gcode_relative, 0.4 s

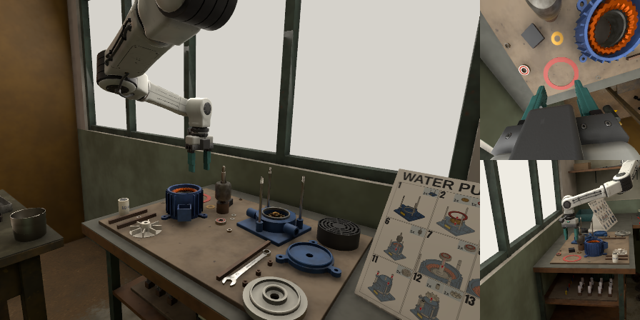R 572 461 141, 0 -1 -100, -99 -13 0, 56. Base. Camera 114 -444 378, 57 80 -20, 82 -58 4

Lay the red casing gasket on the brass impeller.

G91 G1 X-4.6 Y16.0 Z-73.0 A-0.3 B-0.4 C8.9 S56.5
